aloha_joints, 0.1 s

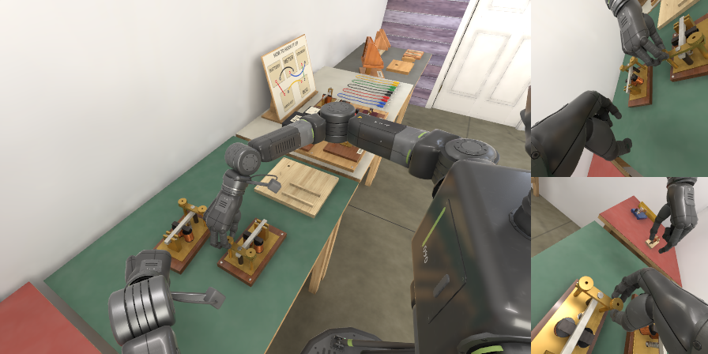R joints 83 35 -86 89 99 -56 -29, 497 -60 103, 0 -1 -100, 22 98 -1, 16, tips 14 31 124, 25 60 125, 5 63 125, -9 40 59, -21 39 53. L joints 66 41 -56 96 70 -60 -21, 571 130 162, 33 2 -94, -45 88 -14, 25, tips 15 -19 124, 15 -74 125, 6 -44 75, -10 -40 66, -21 -39 60. Torso joints 319. Base. Camera 268 327 713, 23 -71 -66, -95 -32 0
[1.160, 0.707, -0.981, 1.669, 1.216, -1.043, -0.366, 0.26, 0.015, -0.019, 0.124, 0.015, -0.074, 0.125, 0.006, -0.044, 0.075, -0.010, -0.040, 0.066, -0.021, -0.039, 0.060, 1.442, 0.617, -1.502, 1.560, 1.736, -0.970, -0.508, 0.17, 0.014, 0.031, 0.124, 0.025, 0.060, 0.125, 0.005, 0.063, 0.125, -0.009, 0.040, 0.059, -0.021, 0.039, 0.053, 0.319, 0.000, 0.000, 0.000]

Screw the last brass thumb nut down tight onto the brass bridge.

[1.161, 0.706, -0.981, 1.668, 1.217, -1.044, -0.367, 0.26, 0.015, -0.019, 0.124, 0.015, -0.074, 0.125, 0.007, -0.043, 0.074, -0.010, -0.040, 0.066, -0.021, -0.039, 0.060, 1.476, 0.638, -1.552, 1.621, 1.642, -0.903, -0.293, 0.02, 0.018, 0.054, 0.116, 0.022, 0.052, 0.122, 0.006, 0.052, 0.120, -0.010, 0.040, 0.058, -0.021, 0.040, 0.052, 0.318, 0.000, 0.000, 0.000]
